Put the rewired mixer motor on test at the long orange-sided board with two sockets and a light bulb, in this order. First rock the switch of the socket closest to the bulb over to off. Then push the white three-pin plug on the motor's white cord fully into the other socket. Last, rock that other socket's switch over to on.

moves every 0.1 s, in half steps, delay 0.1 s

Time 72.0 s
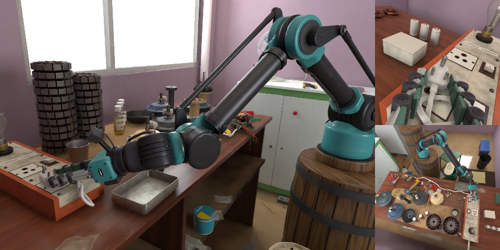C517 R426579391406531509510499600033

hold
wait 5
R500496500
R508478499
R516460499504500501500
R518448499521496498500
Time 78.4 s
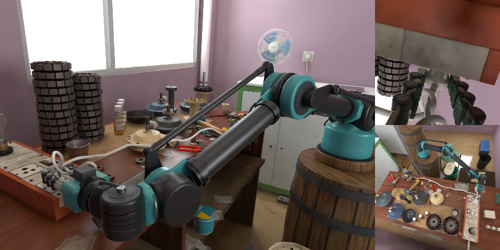C517 R426576390424506564436500424033

R505500496
R509500494
R510502493
R510502493
R510502493
hold
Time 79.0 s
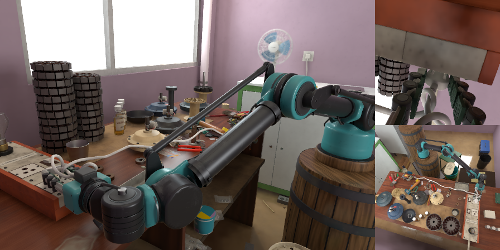C517 R427577389424506565435500424033

R505500496
R501500498
R500502500
R499502502
hold
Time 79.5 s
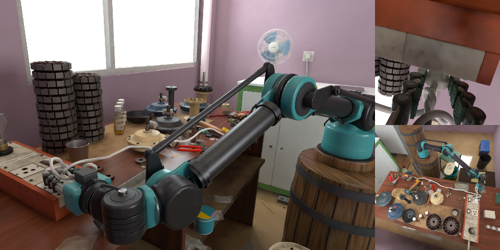C517 R427577389424506565435501424033

hold
R502502497498502499500
R506502495498504499500
R509504492498504496500
R510504490498504496500
R510504490
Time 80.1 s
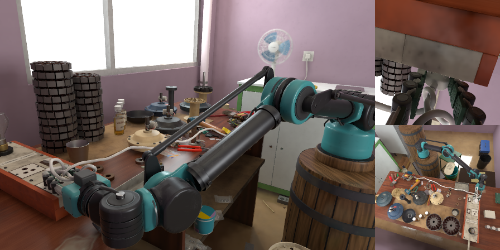C517 R428577389426506567433501426033

R513502489498502499500
R512502491
R510500490
hold
hold
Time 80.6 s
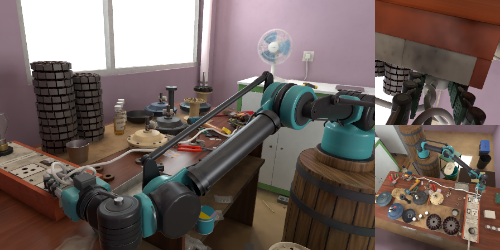C517 R428579388427506568432501427033

R508498493
hold
hold
R506496492497502498500
R506496492497506498500
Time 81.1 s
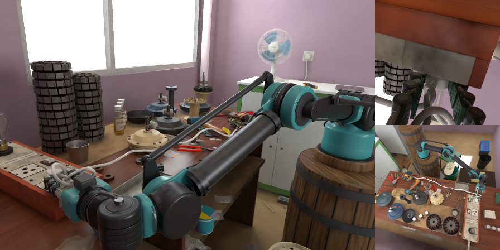C517 R429579388427506568431501427033

hold
R506498492498502499500
R508498493498502499500
R508500493
R508502493
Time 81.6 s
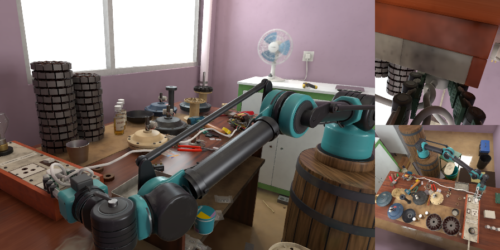C517 R429579387430506571429500430033

R508504493
hold
R508504496
hold
hold
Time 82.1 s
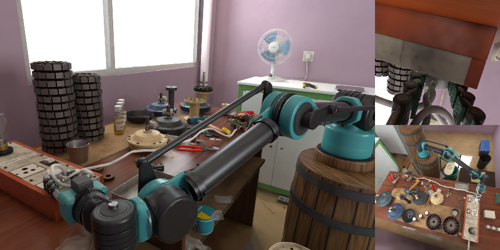C517 R429579387430505571429500430033

R505502494495500494500
R503502492492500491500
R503502492490500490500
R503502492492500491500
R503504492493498492500
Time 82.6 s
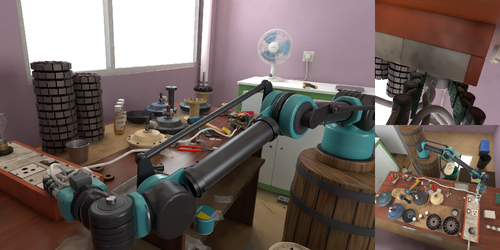C517 R429579387431511572428501431033

hold
hold
R503502492492498494500
R505500494488500489500
R505500494487500488500
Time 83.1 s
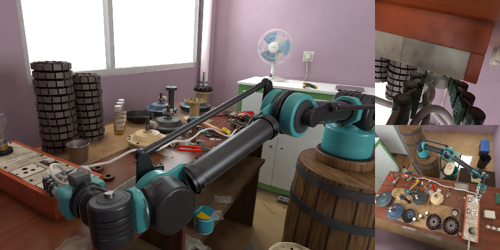C517 R428578387432515571428501431032

R505502494488502489500
R505502494492504491500
hold
R506498495497502498500
hold
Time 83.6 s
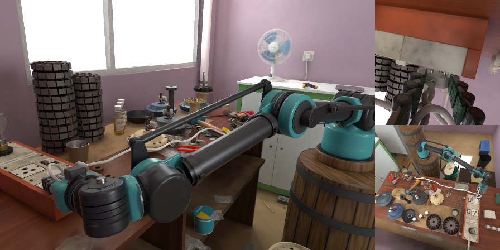C517 R428579387435523572426501433032

hold
hold
hold
hold
R505500496497498498500
R507504498497496498500
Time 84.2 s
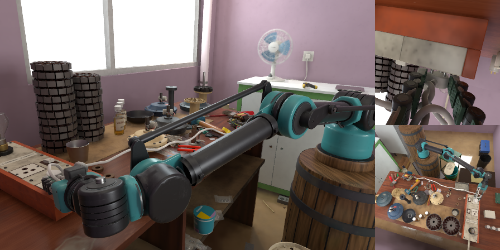C517 R428579387435523572426501433032

R506506499498496499500
R504510498498496496500
R503512500496496495500
R503514500496494495500
hold
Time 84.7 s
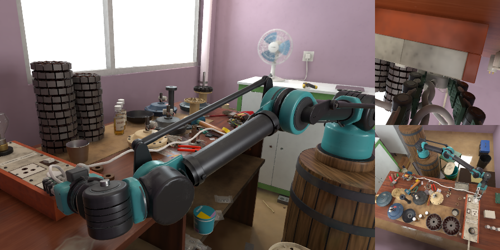C517 R429580387433522571428501431032

hold
R502506501495498496500
hold
R502506501495498496513
R502500501498496496500
R503492502500496497500
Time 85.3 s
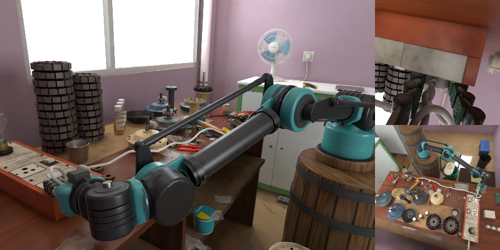C517 R429581387432522570428501430033

hold
hold
R503494502500500500500
R503494502
hold
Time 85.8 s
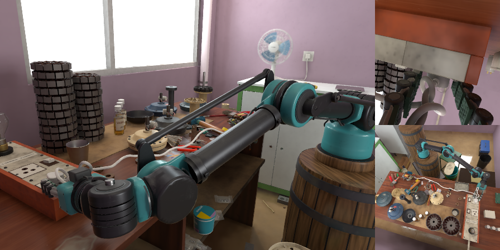C517 R429580387431522569429501429045

hold
hold
R515492486
R532488469498500499500
R552486453497494498500
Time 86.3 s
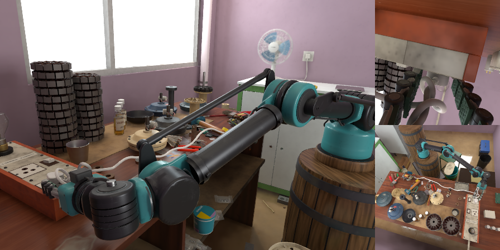C517 R432579384431522569429501429045

R564486450495488496497
R572486446495480494500
R571486450493474490500
R557486463491468488500
R539486477492466487497
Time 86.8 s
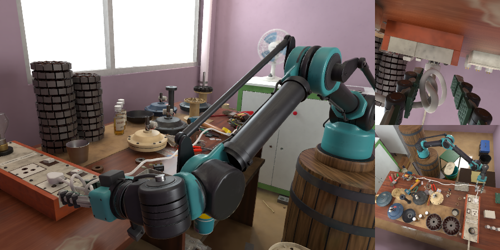C517 R448577372420530552446501416042

R531486485495466486500
R528486486495466486500
R526486485495466486500
R526486485495466486500
R524486488494470488500
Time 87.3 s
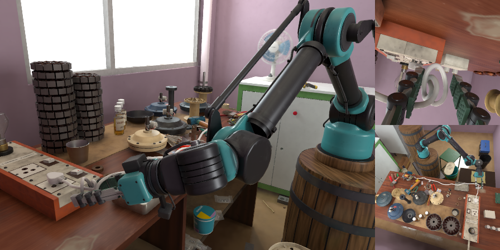C517 R455575367412542524475502403041

R519486491494476491497
R514490495498482493500
R510492497498486496500
R508492499
hold
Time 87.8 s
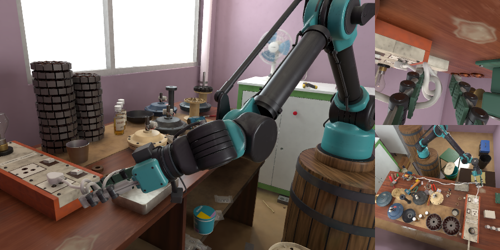C517 R458573366412547509490500401038

hold
hold
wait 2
R498500503499500492500
R494504505499500484500
R491506508499500482500
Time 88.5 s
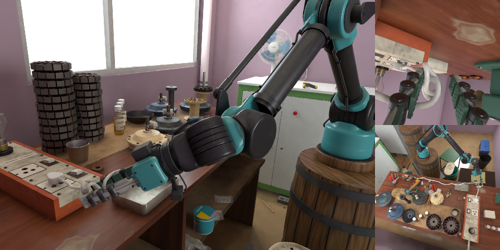C517 R457574366415552509490500401038

R491506508498500479503
R490506510497500478500
R490508510497500478500
R491508508498498479500
R490506507498498479500
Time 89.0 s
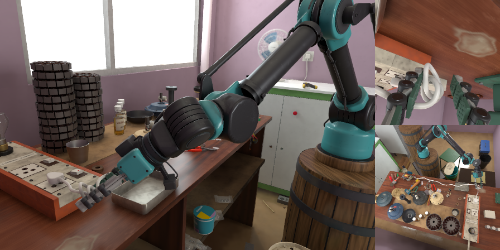C517 R454577368428569507490500400041

R490506510497500478500
R491506508497500478500
R492506507498500479500
R494506505499500482500
R498506503497500483500
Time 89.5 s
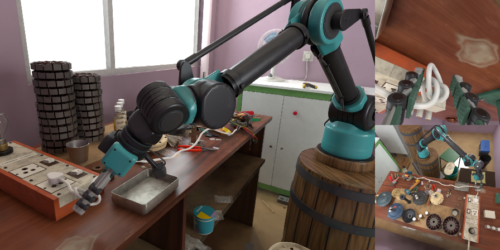C517 R452580370443582506490500400041

R499504502497500483500
R498504503499500482500
R498504503499500482500
R498504503497500483500
R499504502497500483500
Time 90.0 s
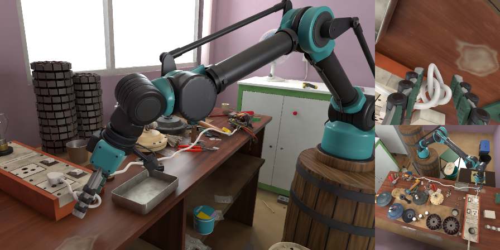C517 R451582370457590504490500401041

R500498497499500484500
R502486491498500486500
R506472485499500492500
R509458482
R509444482
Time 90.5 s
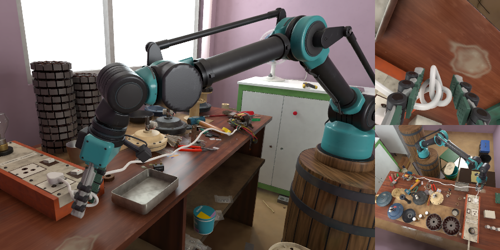C517 R451578367466594503490500401041

R507436488500500500496
R506434492
R506436495499500502495
R504446498
R504460498
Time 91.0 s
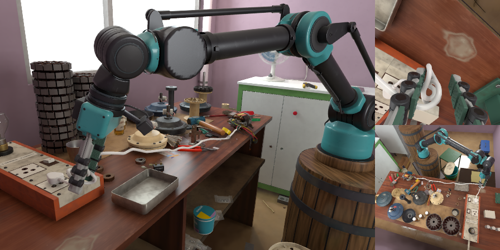C517 R452562365466594503490500401036

R502476497
hold
hold
hold
hold
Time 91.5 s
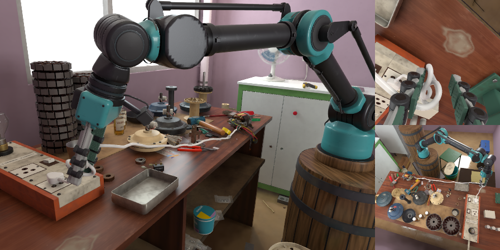C517 R452560365466594503490500401036

hold
hold
hold
hold
R502500501501506498500
R502506501500514497503
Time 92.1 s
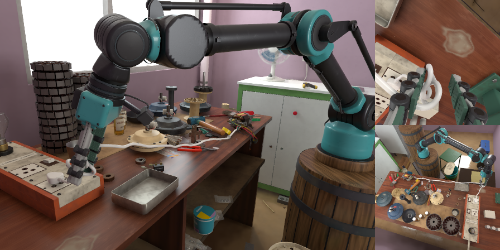C517 R452560365466594503489500401036

R502512501500522497500
R500514503500526497505
R500514503498526499500
R500516503498526499500
R500514503498528496500
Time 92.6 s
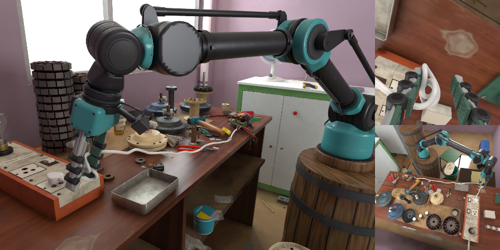C517 R452564365470595509468499405042

R499514502498528496504
R499514504500526497500
R500516503500526497500
R500514503500528497500
R500514503498528496504
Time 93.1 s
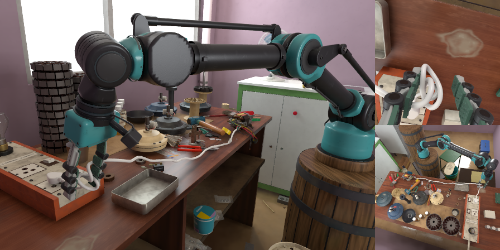C517 R452569365475596514447499415046

R499514504498526496500
R499514504500526497500
R500512503498524499500
R502510501498522499500
R500506503498520499500
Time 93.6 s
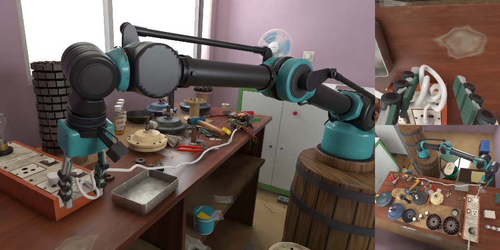C517 R451574366483597518426499432050

R503504502498514499503
R505502504498508499500
hold
R502496504500502500500
hold
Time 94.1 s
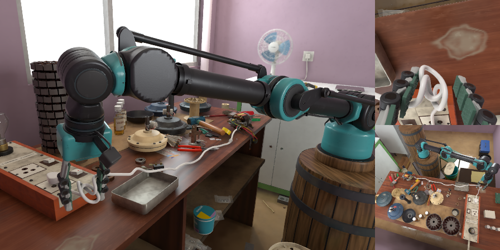C517 R452576366485597518420499440053

R502496501
hold
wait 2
R504494491496500505505
R515494486496500509504
R527494487495500511500
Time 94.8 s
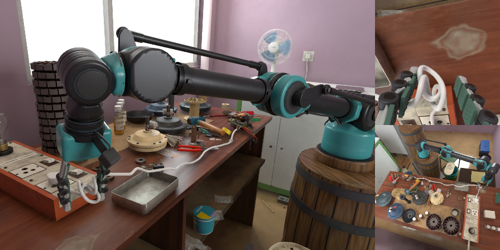C517 R451575365484597518420498440053

R527494487495500511500
R523494485495500511500
R522494484495500511500
R521494485495500511500
R518494489496500509500
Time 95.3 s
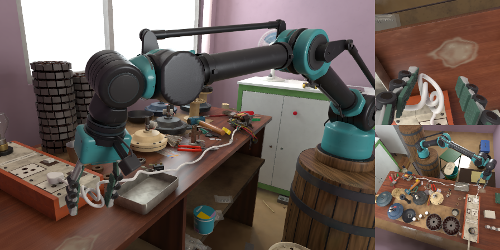C517 R458575360473595513421486440057

R511494495
hold
hold
R502496501
hold
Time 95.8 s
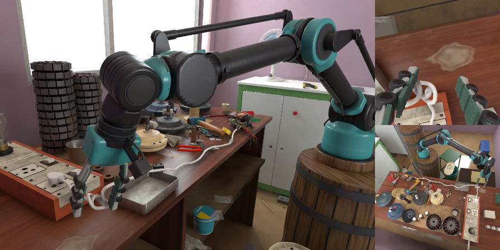C517 R460575359470595512422482441057

hold
hold
hold
hold
hold
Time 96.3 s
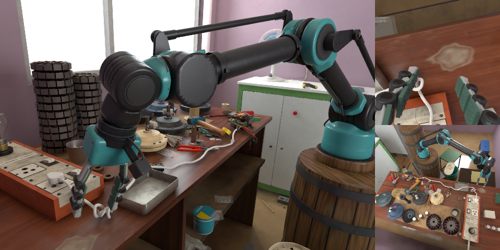C517 R460575359470595512422482441057

hold
hold
hold
hold
hold
